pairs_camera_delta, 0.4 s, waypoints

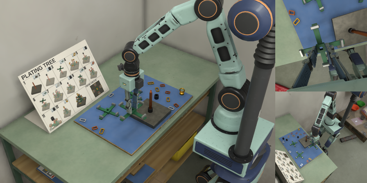R -24 68 1534, 0 79 61, 63 -48 62, 27. Base. Camera 1156, 0 -79 -61

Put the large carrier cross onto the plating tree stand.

position x=+41 y=-77 z=+12 rotation rx=-0.1 ry=+0.2 rz=+0.0 grip=-6 | base forward=+0 left=+1 turn_left=+0.0
